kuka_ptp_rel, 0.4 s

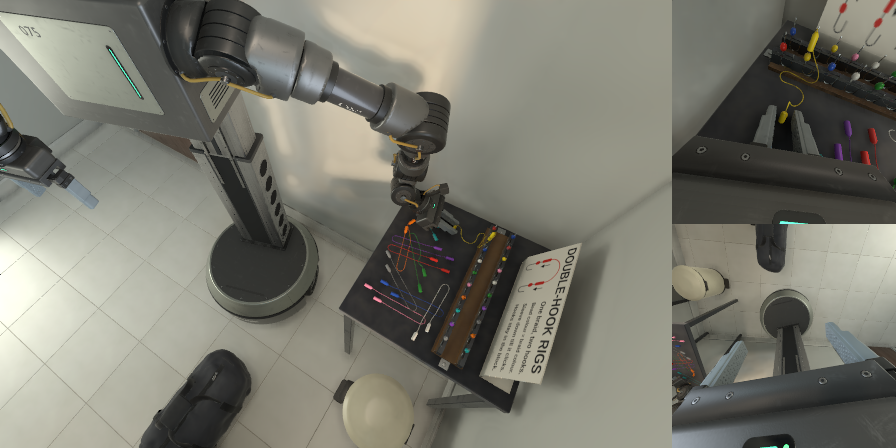R joints 114 4 -92 136 -72 17 -135, 313 -47 1188, 0 0 -100, 0 -100 0, 110. L joints -26 65 -83 72 41 -62 -25, -36 761 798, 10 84 -53, 99 -11 1, 23. Torso joints 890. Base. Camera 524 557 1689, -47 -15 -87, -25 97 -3

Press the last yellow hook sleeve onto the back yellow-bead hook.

R: PTP_REL {A1 -0.02, A2 -0.01, A3 -0.03, A4 -0.07, A5 -0.01, A6 0.00, A7 -0.07}
L: PTP_REL {A1 -0.02, A2 0.10, A3 -0.02, A4 0.12, A5 0.06, A6 -0.05, A7 -0.01}
L: GRIP(5.8)
